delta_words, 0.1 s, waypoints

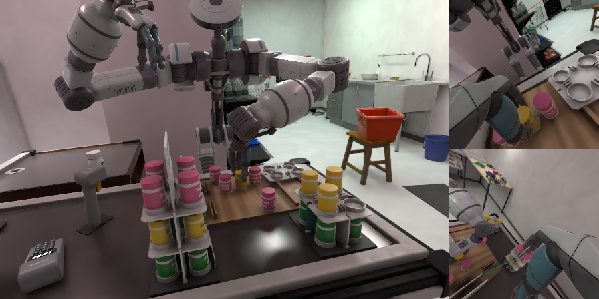R -224 -19 799, 0 100 0, 59 0 -81, 119, tips 21 -14 152, 30 130 154, 6 130 155. L 35 397 895, 0 100 0, 30 0 -95, 40, tips 22 -26 154, 30 -88 155, 6 -85 155. Camera 469, -2 31 95, 100 7 0

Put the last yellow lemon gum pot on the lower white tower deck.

R away 1 cw 1t500500500i500500500m500500500 L right 0 tipaway 0 close 16t501490498i499503499m500499499
